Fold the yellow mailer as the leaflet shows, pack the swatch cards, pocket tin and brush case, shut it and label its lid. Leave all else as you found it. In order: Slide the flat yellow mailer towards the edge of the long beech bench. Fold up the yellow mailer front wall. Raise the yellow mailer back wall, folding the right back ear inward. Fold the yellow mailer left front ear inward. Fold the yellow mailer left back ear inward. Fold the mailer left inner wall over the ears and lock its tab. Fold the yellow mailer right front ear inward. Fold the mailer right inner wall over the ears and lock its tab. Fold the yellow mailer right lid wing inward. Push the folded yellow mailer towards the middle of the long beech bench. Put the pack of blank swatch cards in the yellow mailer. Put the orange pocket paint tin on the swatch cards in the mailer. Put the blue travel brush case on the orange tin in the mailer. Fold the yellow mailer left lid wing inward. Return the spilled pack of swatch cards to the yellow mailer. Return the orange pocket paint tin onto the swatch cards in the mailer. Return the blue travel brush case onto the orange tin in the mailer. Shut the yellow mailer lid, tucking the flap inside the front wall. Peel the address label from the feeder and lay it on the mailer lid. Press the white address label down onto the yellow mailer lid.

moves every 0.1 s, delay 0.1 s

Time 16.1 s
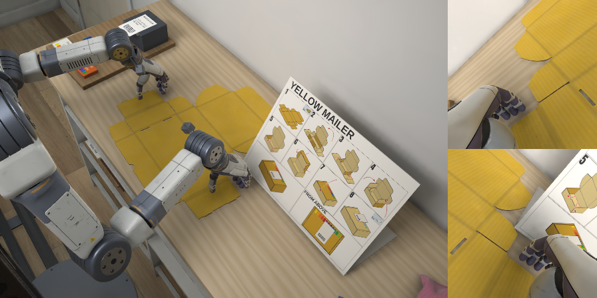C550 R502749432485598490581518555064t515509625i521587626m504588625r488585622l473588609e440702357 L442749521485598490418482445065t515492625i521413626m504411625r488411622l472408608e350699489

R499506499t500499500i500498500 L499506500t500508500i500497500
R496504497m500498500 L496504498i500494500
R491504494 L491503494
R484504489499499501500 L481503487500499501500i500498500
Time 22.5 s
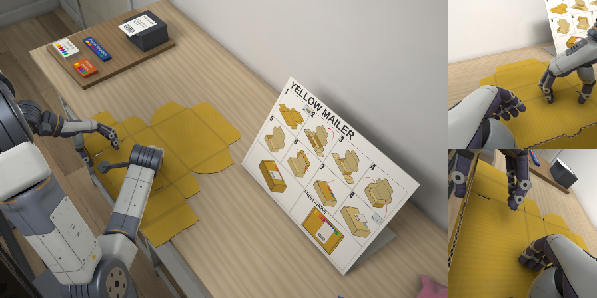C550 R448752441500600501483499599054t515513624i521581625m504581625r488582622l473584609e444697336 L417744453539587471423514438069t515498624i521414626m504414626r488413622l472411609e299691443

L519512502505499513500t503486500
L510500500505499506500t504486500e515507498
Rt497500500 L506484496510500508500e514506498
L507471495515499512500t504487500e522510502
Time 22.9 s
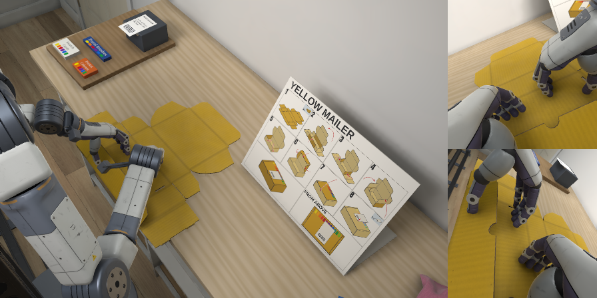C550 R448752441500600501483499599053t514513624i521581625m504581625r488582622l473584609e444697336 L423747453520596479423502437066t514494624i521414626m504414626r488413622l472411609e312698443

L510467497516499514500e532513508
L511482499513499512500t500494500e532513519
Ri501500501 L508512501508500507500t500497500e521509534
Rt497500501 L504536502t498503501e507504531
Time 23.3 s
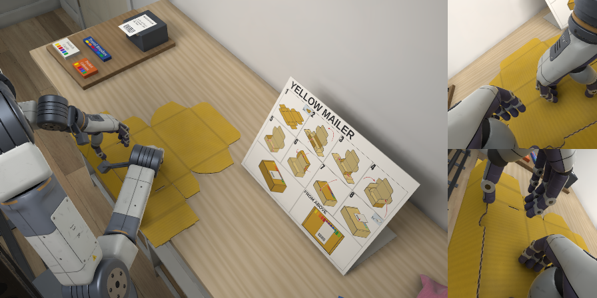C550 R448752441500600501483499599054t515513624i521582625m504582625r488582622l473584609e444697337 L425737452503600498423501436055t518484624i521414626m504414626r488413622l472411609e322702446

Rt497499501 L501541502t498509500e500501517
Rm500501501 L501533500t498509500
Rt498499500i501501500 L499525500499500501500
L497518500498500502500t499503500
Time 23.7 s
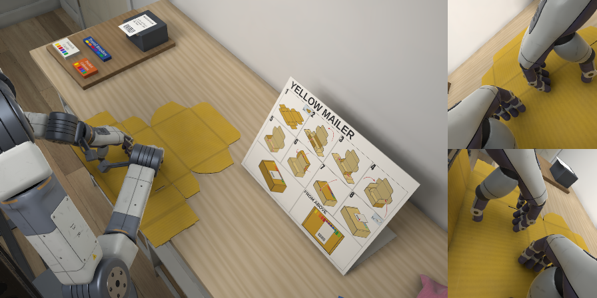C550 R448752441500600500483500599053t514513625i521581626m504581625r488582622l473584609e444697337 L425750453501600501423501436061t516490625i521414626m504414626r488413622l472411609e324703454

L497513501
hold
Rt498498500m500500501 L497513500t499502500
Lt499503500
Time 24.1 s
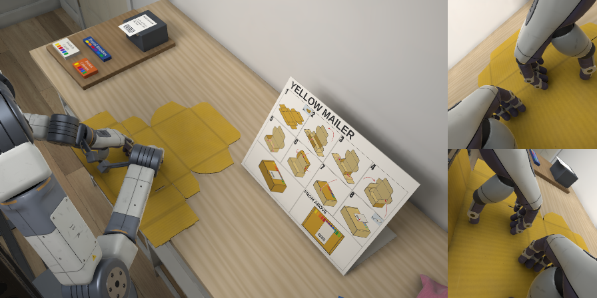C550 R448752441500600500483500599053t515513625i521581626m504582625r488582622l473584609e444697337 L425752452501600499423500436063t515491624i521414626m504413625r488413622l472411609e324703455

R502513495t499502500i500497500m500497501r500496500l500497500
R507498493502500502500t500504500i500495500m500495500r500495500l500496500
R514478490508500503500r500495500l500496500 Lt499503500
R524467486515498505500t501503500i500496500m500495500r500497500l500497500 Lt499503500
R532470480518496507500t501512498i500494499m500497499r500498500e525468464
